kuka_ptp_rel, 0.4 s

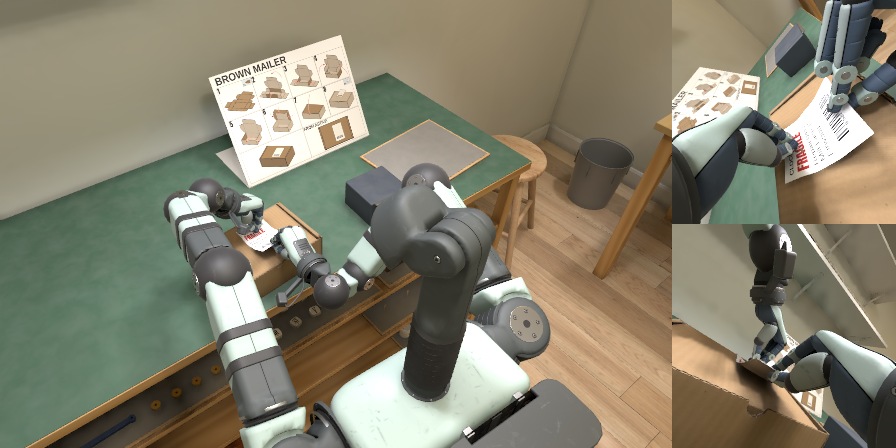R joints 115 9 37 120 -57 99 -83, 548 -17 907, 81 12 -58, 59 -15 79, 0, tips 13 30 105, 15 41 105, 5 38 54, -8 36 48. L joints 120 -9 -4 47 -53 -34 -14, 628 -6 886, 2 -5 -100, -40 91 -5, 0, tips 11 -40 102, 17 -40 104, 3 -39 104, -10 -42 102. Torso joints 564. Base. Camera -204 327 1753, 60 -40 -70, -55 -84 1

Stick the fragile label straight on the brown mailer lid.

R: PTP_REL {A1 0.11, A2 -0.06, A3 -0.04, A4 0.10, A5 0.03, A6 0.10, A7 0.10}
R: GRIP(15.0)
R: SET_thumb({thumb_x 0.0, thumb_y -13.6, thumb_z -1.2})
R: SET_index({index_x -2.4, index_y 14.8, index_z 0.9})
R: SET_middle({middle_x 0.0, middle_y -0.1, middle_z 5.0})
R: SET_ring({ring_x 0.0, ring_y -1.1, ring_z 4.7})
L: PTP_REL {A1 0.18, A2 -0.05, A3 -0.10, A4 0.26, A5 -0.05, A6 0.16, A7 -0.03}
L: GRIP(0.5)
L: SET_thumb({thumb_x 0.1, thumb_y 0.1, thumb_z 1.1})
